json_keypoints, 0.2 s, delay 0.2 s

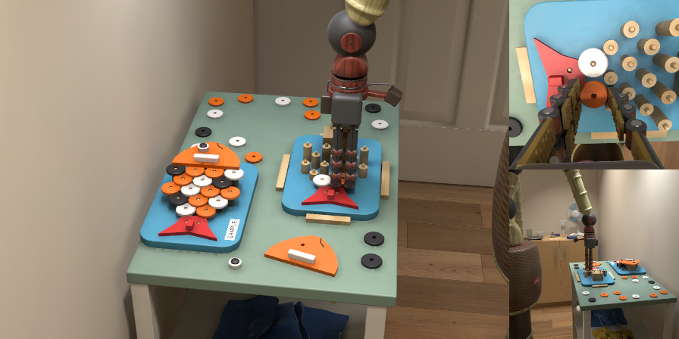R 424 236 832, 0 0 -100, 50 -87 0, 34. Base. Camera -243 1334 1669, 52 -65 -55, -79 -62 -2
{"arm": {"points": [424.2, 235.7, 952.1, 411.1, 259.4, 832.1, 437.8, 212.6, 832.0]}, "base": [0.0, 0.0, 0.000]}

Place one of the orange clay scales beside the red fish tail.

{"arm": {"points": [424.3, 235.3, 946.3, 412.6, 257.0, 826.3, 436.9, 214.5, 826.3]}, "base": [0.2, 0.0, 0.000]}
